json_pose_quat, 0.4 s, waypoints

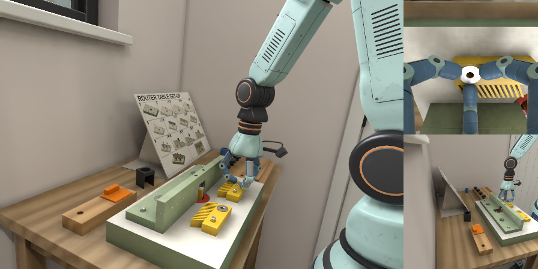R 234 -143 36, 0 0 -100, 59 81 1, 23, tips 0 -20 132, 17 9 132, -16 9 132. Base. Camera 167 481 312, 29 -93 -23, -94 -32 10
{"arm": {"position": [0.234, -0.143, 0.036], "rotation": [0.001, 0.309, 0.951, 0.003], "gripper": 0.023, "thumb": [0.000, -0.020, 0.132], "index": [0.017, 0.009, 0.132], "middle": [-0.016, 0.009, 0.132]}, "base": [0.000, 0.000, 0.000]}

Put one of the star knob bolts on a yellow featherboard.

{"arm": {"gripper": 0.031, "thumb": [0.000, -0.023, 0.132], "index": [0.021, 0.012, 0.132], "middle": [-0.020, 0.011, 0.133]}}
